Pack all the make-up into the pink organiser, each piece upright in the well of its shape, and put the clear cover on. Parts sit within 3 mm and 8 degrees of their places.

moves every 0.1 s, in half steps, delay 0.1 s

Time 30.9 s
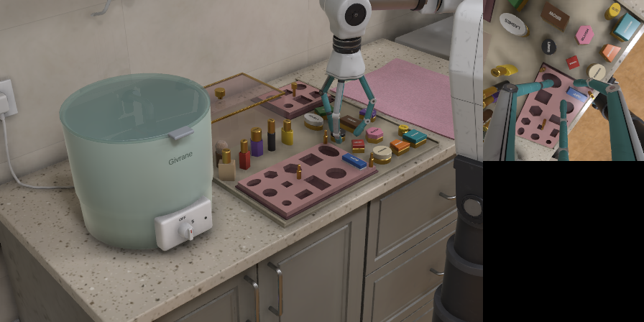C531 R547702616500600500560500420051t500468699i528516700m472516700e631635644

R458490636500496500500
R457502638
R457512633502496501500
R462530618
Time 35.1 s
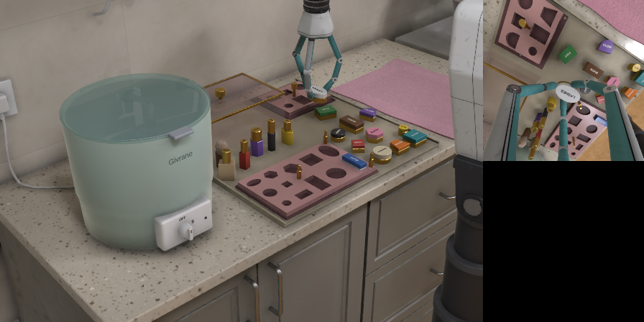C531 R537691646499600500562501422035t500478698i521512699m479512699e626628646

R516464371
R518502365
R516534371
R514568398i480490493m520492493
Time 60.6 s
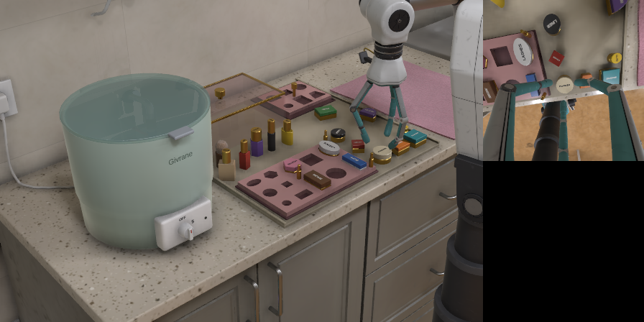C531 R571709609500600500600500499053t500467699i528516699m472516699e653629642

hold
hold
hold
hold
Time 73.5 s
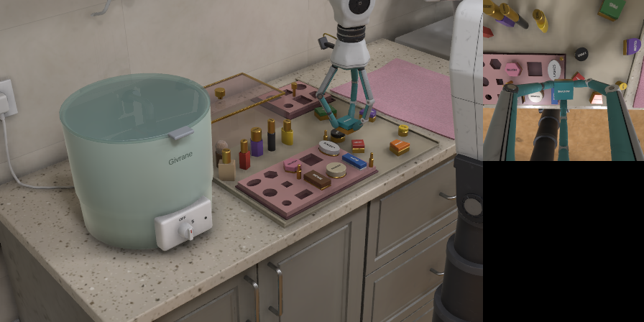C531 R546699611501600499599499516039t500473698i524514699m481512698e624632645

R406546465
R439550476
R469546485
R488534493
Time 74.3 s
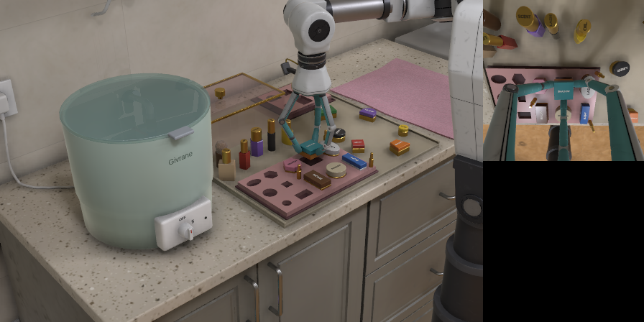C531 R530710606500600500599500516039t500473698i524514699m481512698e611637642

hold
hold
hold
hold
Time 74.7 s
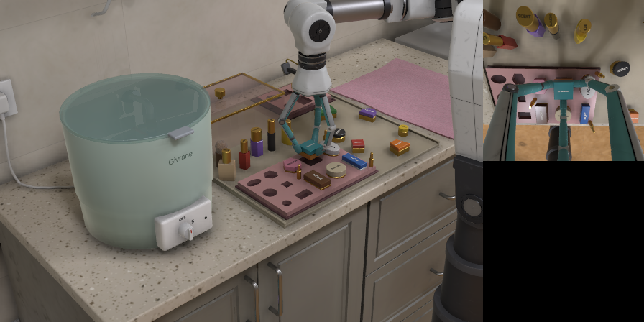C531 R530710606500600500599500516039t500473698i524513698m481511698e611637642

Rm510495497
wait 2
R499500497
R502506497500504500500
R502510497m509494498
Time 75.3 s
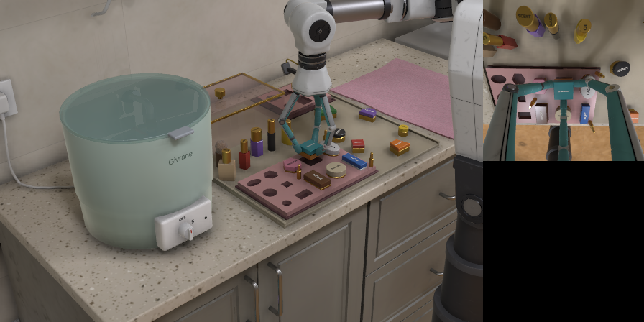C531 R530710606500600500599500516039t500473698i524513698m481511698e612638642

R502512497
R499510497502502501500
R499510497
R499512497
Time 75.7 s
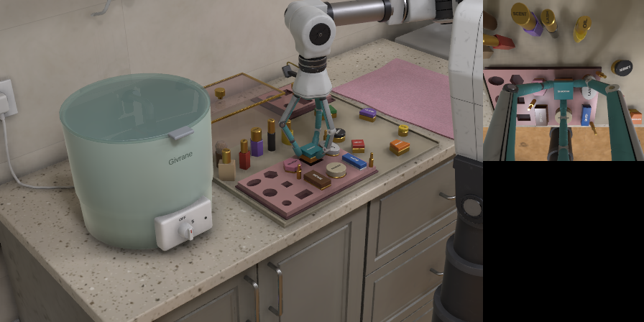C531 R530712606500600500599500514039t500473698i524513698m480511698e612639641

R501512498
R501512498
R501512498
R499510497
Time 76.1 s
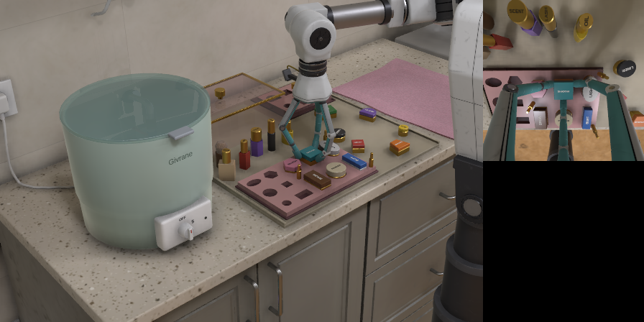C531 R530714606500600500599500514039t500473698i524513698m480511698e612640641

hold
hold
hold
R499502497t500507499i492493498m504497499
Rt500499500i500500501m500500501
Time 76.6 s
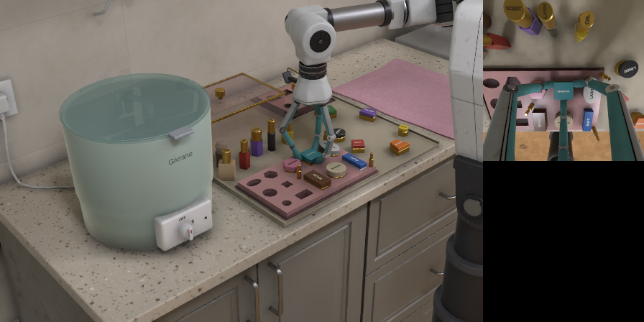C531 R530715606500600500599500514039t500473698i524513698m480511698e612640641

Ri501500500m499500500
Rt500499500i502501500m498501500
R501500498t500499500i502501500m498501500
R501498498t500498500i503501500m497502500
R501490498t500497500
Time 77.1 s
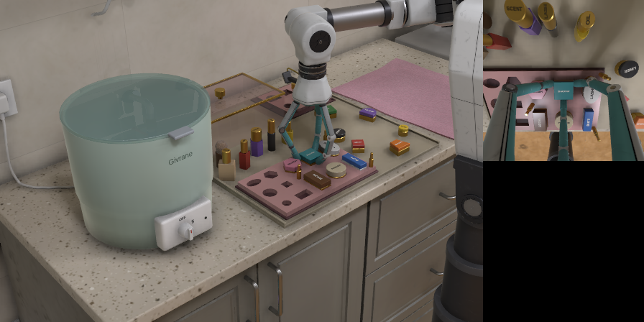C531 R530715606500600500599500514043t500470699i526515698m479512698e612640641

R501480498m497502500
R500458500m497502500
R500438504i500501501m496502501
R498418529t500500501m496502501
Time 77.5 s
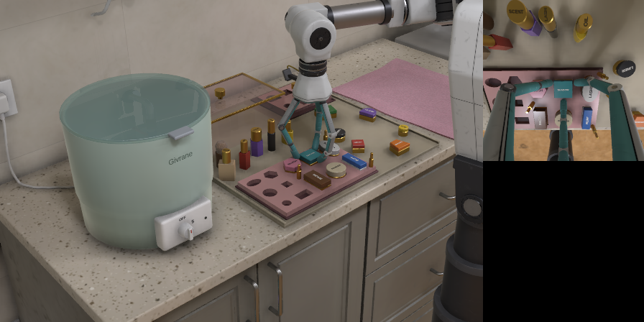C531 R530712606500600500599500514050t500468699i528515698m475515698e612638642

R497408557t500501501i499500501m501499501
R496414589t500507501i494497501m507496501
R496428613t500512500i490494500m510494500
R495448629t500502499i497498499m502499499
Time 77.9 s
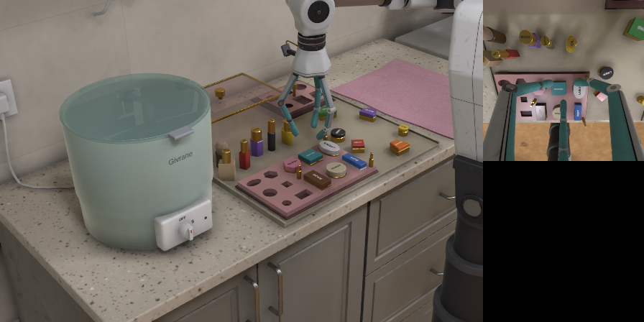C531 R530697619499600500599501514038t500475700i523513700m479512700e615630644

R496464639t500507498i491494497m509495497
R494476642t500503500i497498500m502499500
R495484645t500506499i494497499m506497499
R494490647t500509498i489494497m511494497
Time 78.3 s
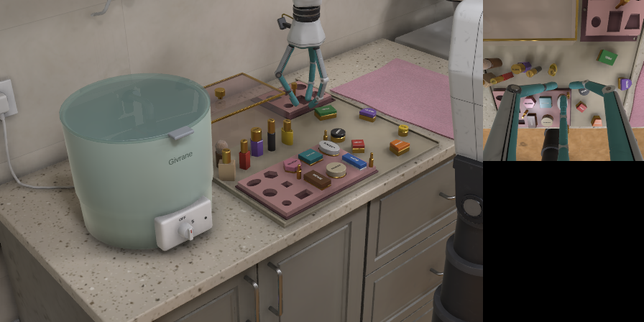C531 R529693639500600500599500514026t500480699i517509698m484509698e618626646

R494494647t500500501i500500501m500500501
R495500645t500503500i496497500m504498500
R495504645t500495502i507504503m492504503
R495512645503498499500
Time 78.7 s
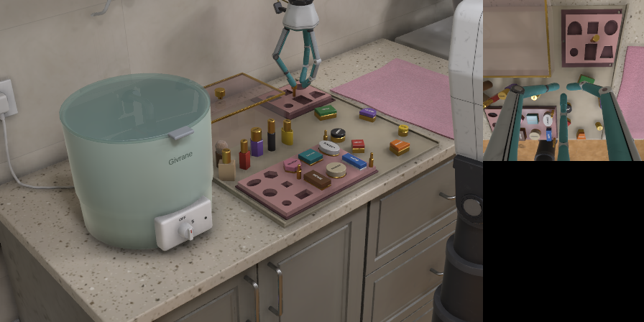C531 R528692663500600499599500514016t500484698i512506698m489507698e615624646

R495522641
R495536622
R496548597
R499552563
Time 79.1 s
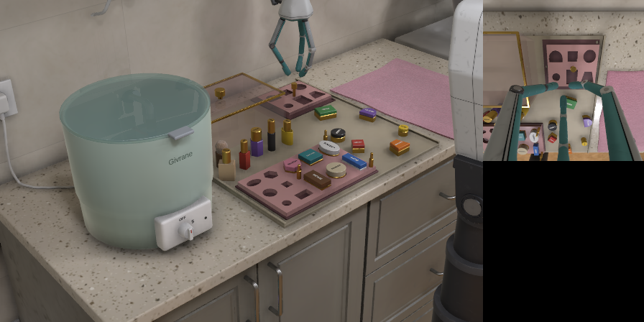C531 R527697685500600499599500515027t500480700i517510700m483510700e606623644

R501546533
R500530512
R501514503
hold
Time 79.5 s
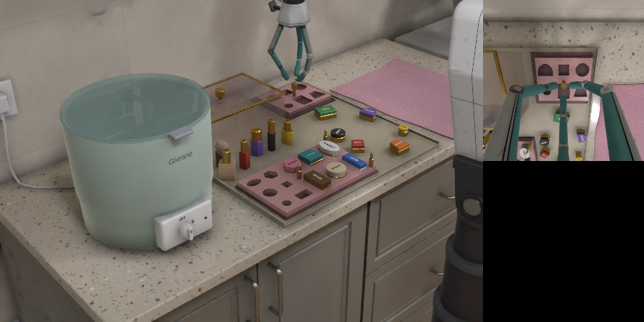C531 R527704691500600500599500515027t500480700i517510700m483510700e603625643

hold
R500498496
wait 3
R502504497
R502510497
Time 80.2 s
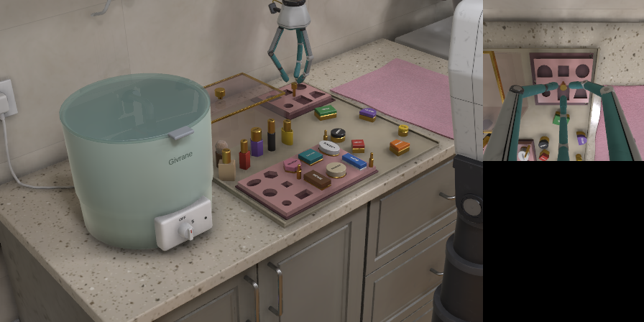C531 R527704692500600500599500515027t500480700i517510700m483510700e603625643

R502520497
R501524498
R499524497
R500520496
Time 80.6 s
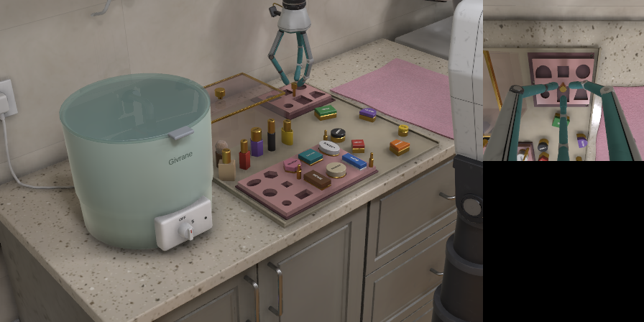C531 R527708692500600500599500515027t500480700i517510700m483510700e602626643

R500512496
hold
hold
Rt500503500i497498500m503499500
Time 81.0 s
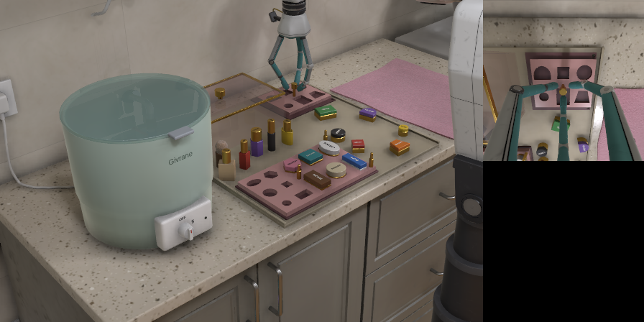C531 R527710692500600500599500515027t500480700i517510700m483510700e602627642

Rt500509500i492496500m508496500
Rt500503499i495497499m505498499
Rt500513495i483490493m517490493
Rt500501500i497498500m500499500
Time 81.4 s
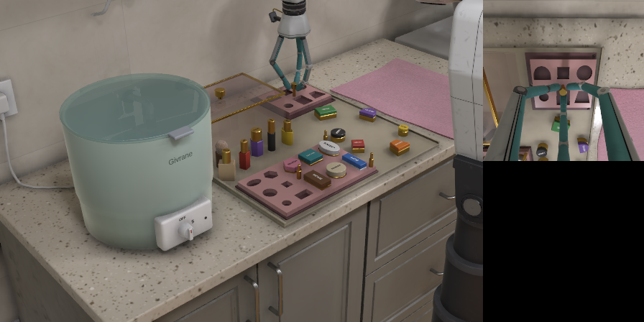C531 R527710692500600500599500515014t500486699i511506699m488507699e602627642

Rt500508498i490494496m511494496
Rt500520492i475486488m525485488
Rt500531485i462479477m539477477
Rt500530486i463479478
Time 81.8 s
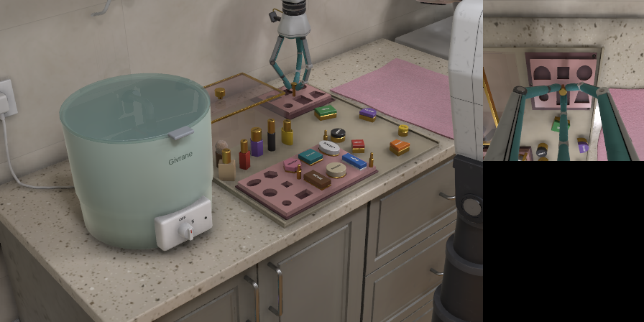C531 R527710692500600500599500515010t500488698i509505698m490507699e602627642

hold
Rt500528488m538476478
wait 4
R500494496
hold
hold
hold
R500482496
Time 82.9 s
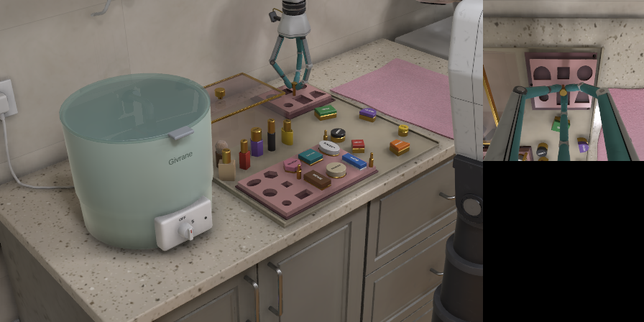C531 R527710692500600500599500515009t500489697i508505698m490507699e602627643

R500466496
R500440496
R500416496m537475478
R502392497
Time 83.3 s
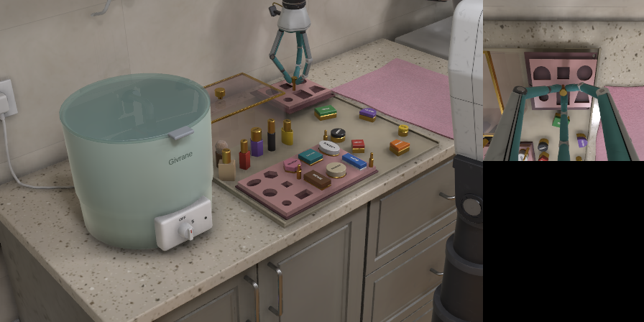C531 R527703692500600500599500515009t500489697i508505698m490507699e603624644

R501374494
R504368482
R504374463
R508402430
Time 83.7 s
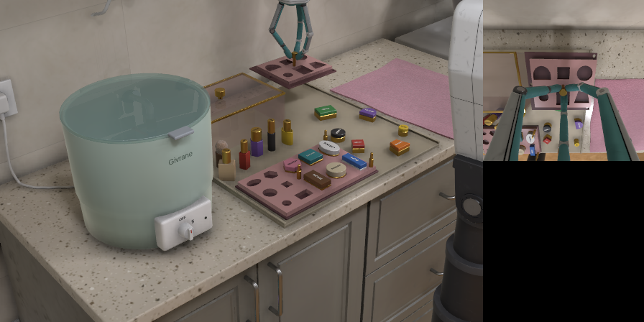C531 R527683690500600501599500515009t500489697i508505698m490507699e606616646

R512436397
R516466371
R518484361
R519494356
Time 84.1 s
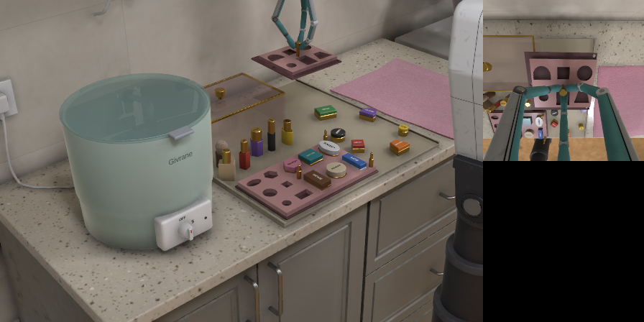C531 R529675672500600501599500515009t500489697i508505698m490507699e615615647

R517498355
R517498355
R517498355t500527488i463480478m538475477
R517498355
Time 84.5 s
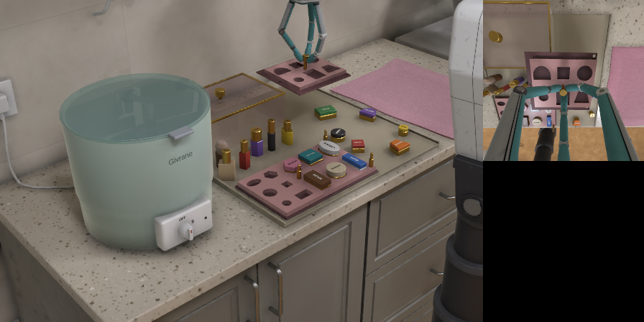C531 R532676650500600501599500515009t500489697i508505698m490507699e620618648

R517502355
R517506355
R518512358
R518520358498498499500
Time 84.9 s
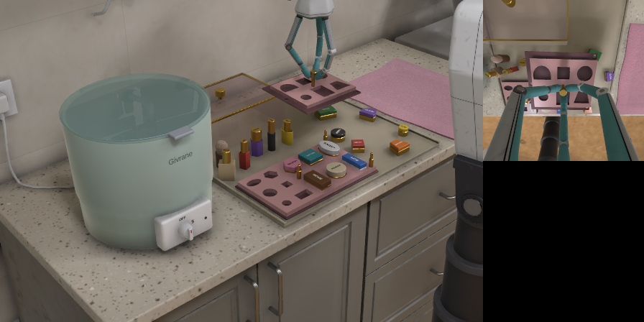C531 R534677627500600501599500515009t500489697i508505698m490507699e619620647

R517530362
R516544371
R514558386
R511566415498500499500
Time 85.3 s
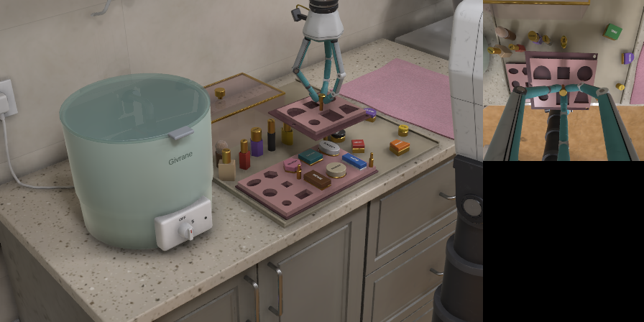C531 R537683606500600501599500516009t500489697i508505698m490507699e614626645

R507566443
R505556470
R502544485
hold
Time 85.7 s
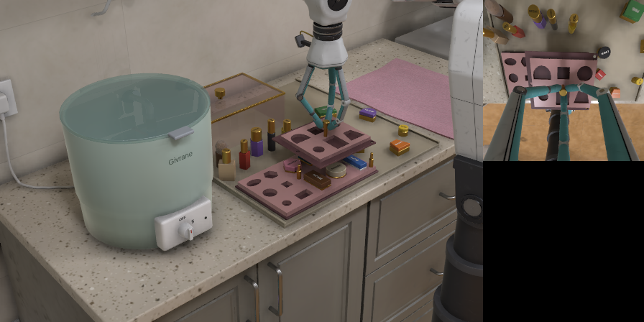C531 R538693600501600500599499516009t500489697i508505698m490507699e613631644

R500512496
hold
hold
hold
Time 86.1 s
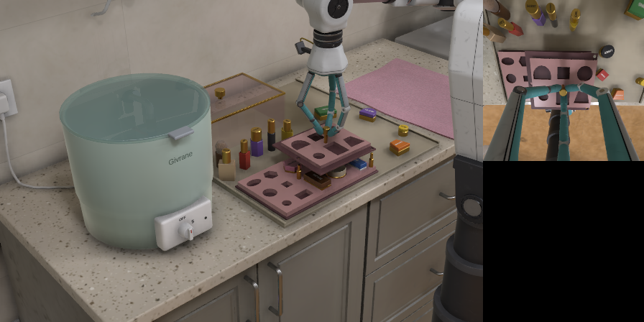C531 R538695599501600500599499516009t500489697i508505698m490507699e613632644

hold
hold
hold
R498498499
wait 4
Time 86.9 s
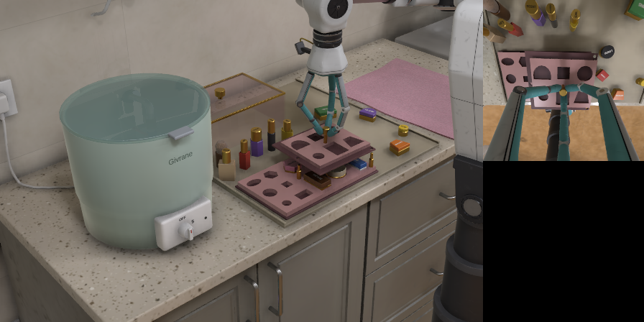C531 R538695600501600500599499516009t500489697i508505698m490507699e613632644

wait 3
R500500496499498497500
R499504497498496496500
R499508497499494494500
R499510497
R501510498499498497500
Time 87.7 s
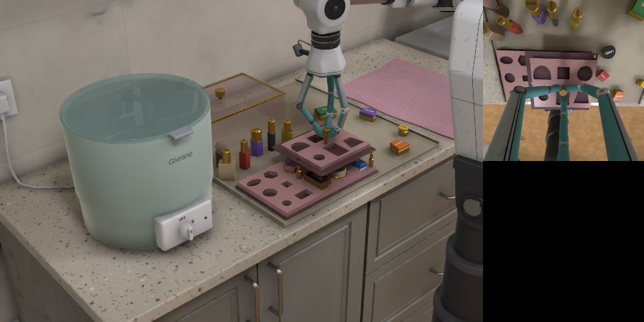C531 R538696599503600499598497518009t500489697i508505698m490507699e612632643

R501510498t499527489i463479479m539474476
R501510498
R501510498
R499510497
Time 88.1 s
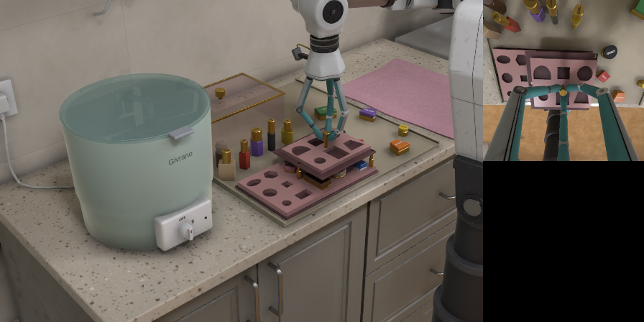C531 R538699600504600499598497518009t500489698i508505698m490506699e612633643

R499510497
R499510497
R499510497
R500508496
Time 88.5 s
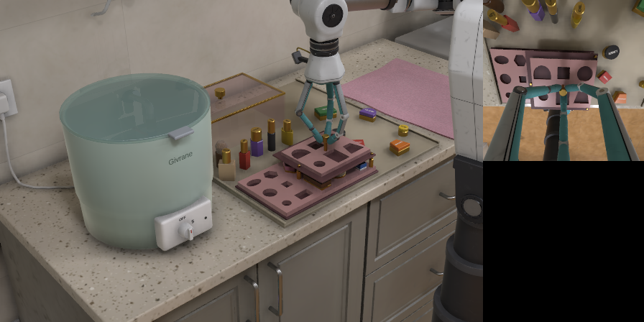C531 R538701600503600499598497518009t500489698i508505698m490506699e612634643

hold
hold
R501498498
hold
hold
